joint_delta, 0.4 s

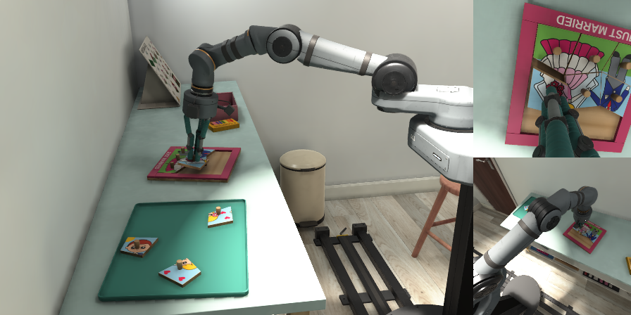R joints 29 -5 66 44 -18 70 -83, 717 -290 58, 18 -5 -98, 62 -77 15, 11. Torso joints 715. Base. Camera 689 1094 614, -7 -92 -38, -99 9 -5

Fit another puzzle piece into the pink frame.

R496495488533495468536489
